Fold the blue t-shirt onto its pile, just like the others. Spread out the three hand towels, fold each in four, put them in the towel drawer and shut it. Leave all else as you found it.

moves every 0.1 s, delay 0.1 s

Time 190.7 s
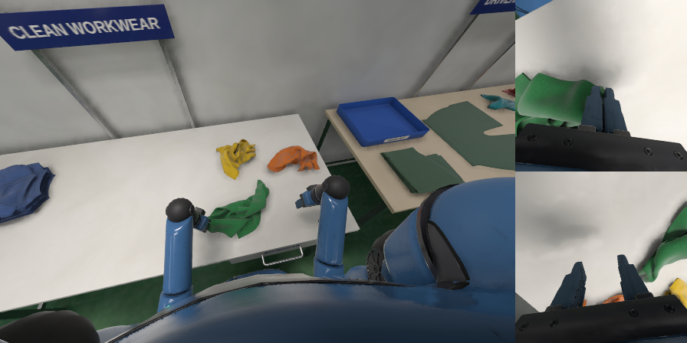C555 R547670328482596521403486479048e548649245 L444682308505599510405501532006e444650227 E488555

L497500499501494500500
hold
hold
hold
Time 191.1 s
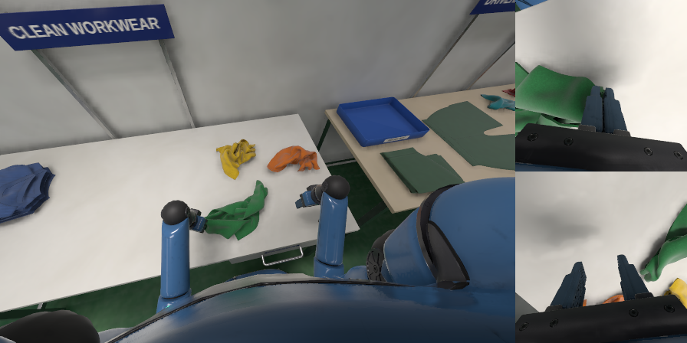C555 R547670328482596521403486479048e548649245 L442681307504599512403502524006e444650225 E488555

R496501498499503499500
R491502496498505499500
R485503494498505499500
R479504492498506499500
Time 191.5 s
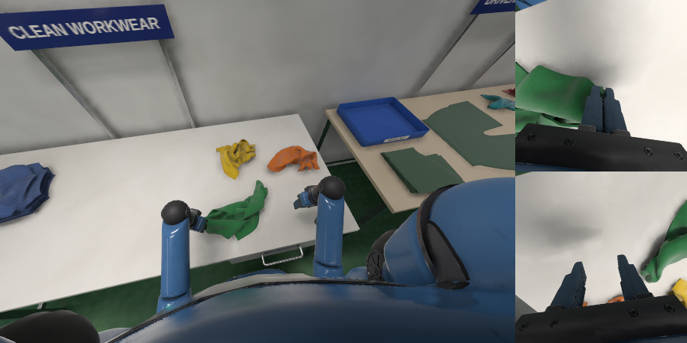C555 R544671327484597520402487484048e548649244 L442681307504599512403501524006e444650225 E488555

R473505489497506499500
R468506488497505499500
R464506487498505499500
R461507486498506499497
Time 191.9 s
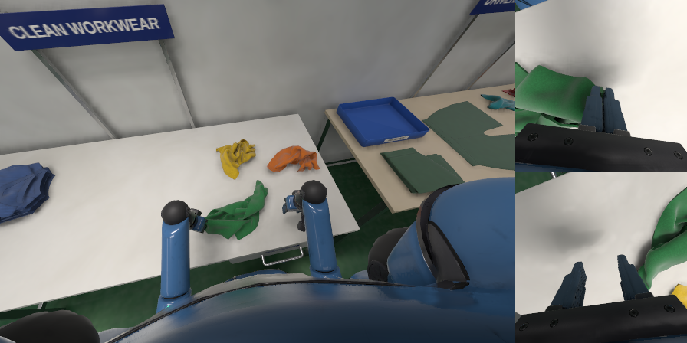C555 R532673323488598518401489493048e551649241 L442681307504599512403501524006e444650225 E488555

R458508484497506499500
R457508484497505499500
R457508484497505500500
R457508484497505500500
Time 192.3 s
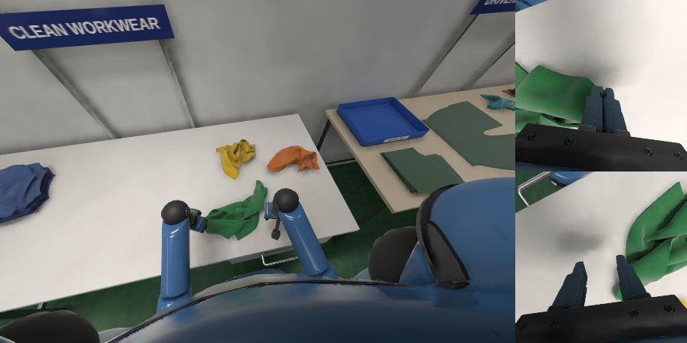C555 R513677316492599515400492502045e555649242 L442681307504599512403501524006e444650225 E488555

R458508484497505499500
R459508484497506499500
R462507486497506500500
R465507488497505500500
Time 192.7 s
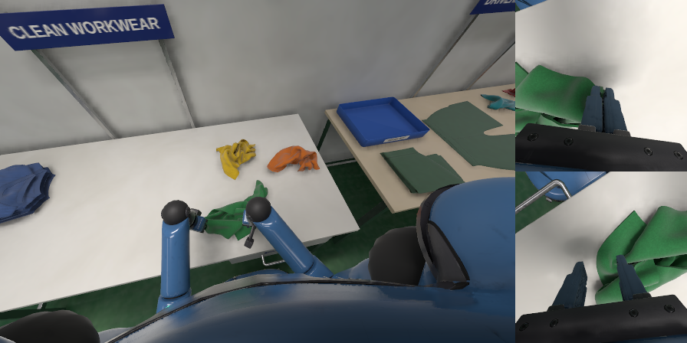C555 R495680309495599512401494512045e553650250 L442681307504599512403501524006e444650225 E488555

R470506489497505499500
R476504491497506499497
R483503493497506499500
R489502495498505499500
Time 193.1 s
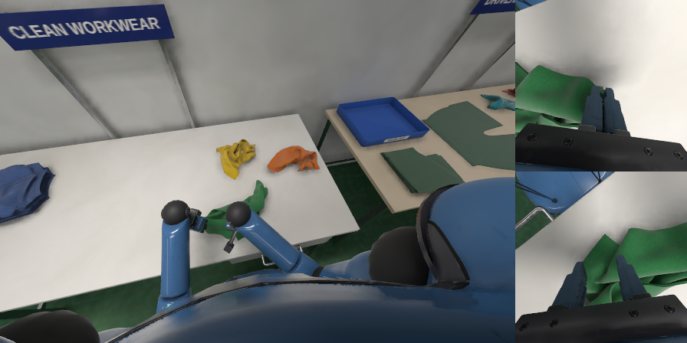C555 R483683305498600509402496520045e547650256 L442681307504599512403501524006e444650225 E488555

R495500498499503500500
hold
R500500500
hold
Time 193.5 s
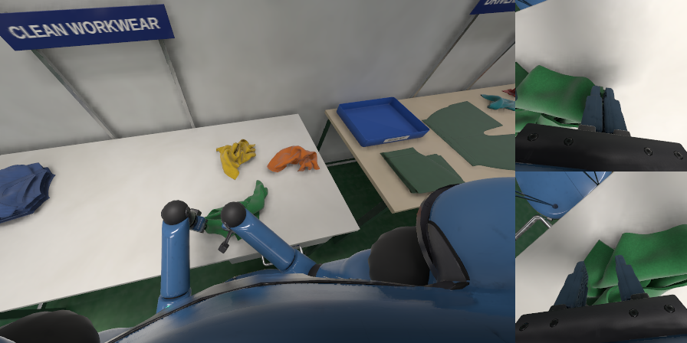C555 R481683304499600507403497524042e544650257 L442681307504599512403501524006e444650225 E488555

hold
hold
R500500500499492500500
R501501500499485499500
R502503500499483499500
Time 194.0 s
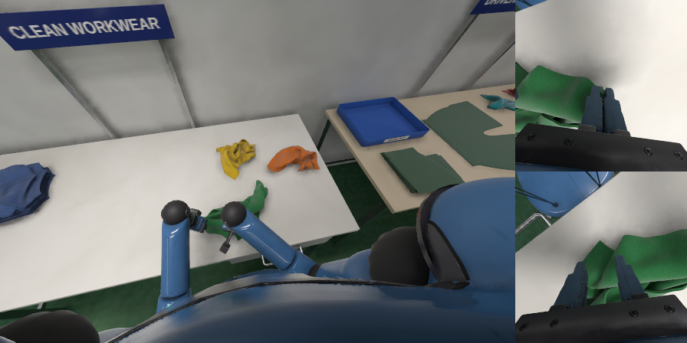C555 R481683304498600506402497519042e544650257 L442681307504599512403501524006e444650225 E488555

R502504500499483499500
R502505499499483499500
R502506499499483499500
R502507500498483499500
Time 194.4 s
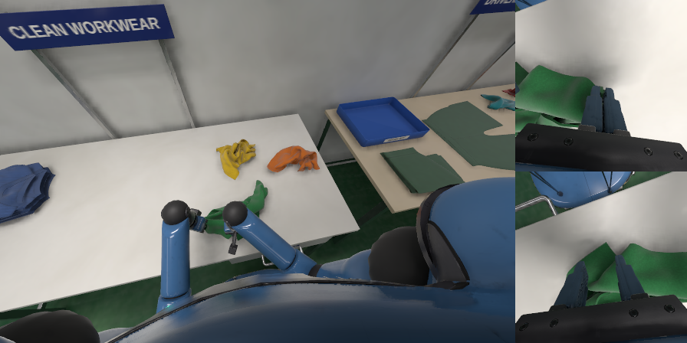C555 R482685304499600504401499490042e545650257 L442681307504599512403501524006e444650225 E488555

R503507500498483499500
R503507500499483499500
R502508499499483499500
R501507499499483499500
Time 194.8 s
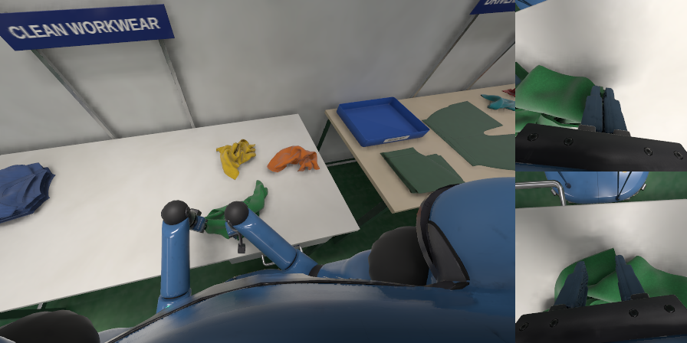C555 R483689304499600501407500464042e545650257 L442681307504599512403501524006e444650225 E488555

R501507500499484499500
R501509500499490500500
R500510500
R500509500
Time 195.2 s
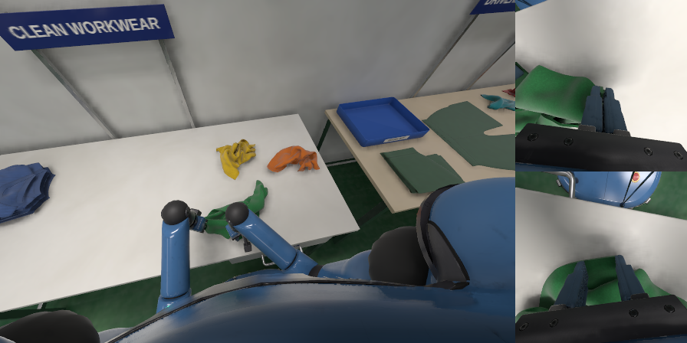C555 R483693303500600500415500447042e546650256 L442681307504599512403501524006e444650225 E488555

R500507499
hold
hold
R501503499500500500495
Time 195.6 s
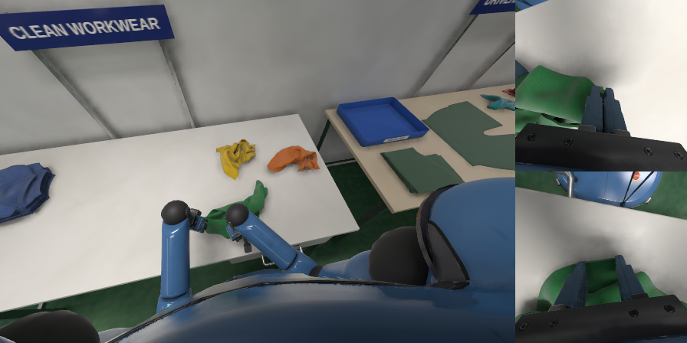C555 R483694304500600500415500447042e546650256 L442681308504599512403501524006e444650226 E488555

R502503499500500500490
hold
R503503498499500500490
R503503498499500500490
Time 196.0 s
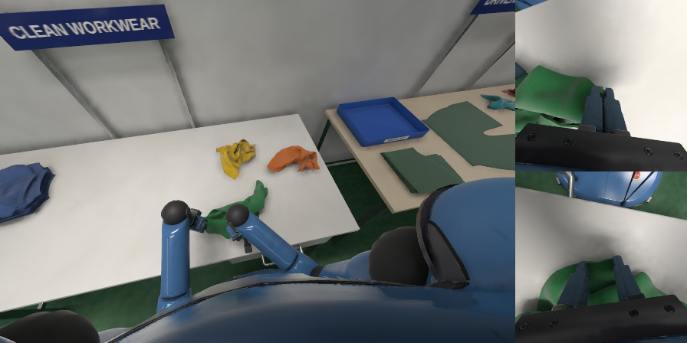C555 R483694304500600501415500447032e546650256 L442681308504599512403501524006e444650226 E488555

R503503498499501499490
hold
R502503498500500500492
R503503498
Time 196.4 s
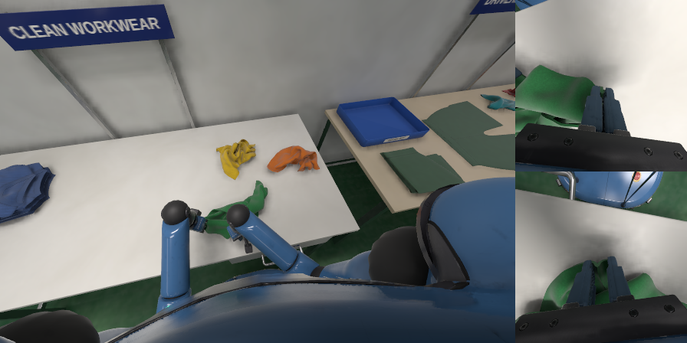C555 R484694303500600501415500447015e547650256 L442681307504599512403501524006e444650225 E488555

R503503498499500500493
R503503498499500500493
hold
hold
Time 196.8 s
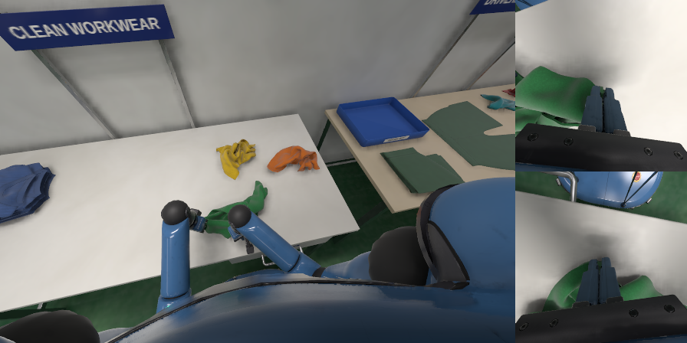C555 R485694303499600501415500447006e548650255 L442681308504599512403501524006e444650226 E488555

R501503498
R501503498499501499490
hold
hold
hold
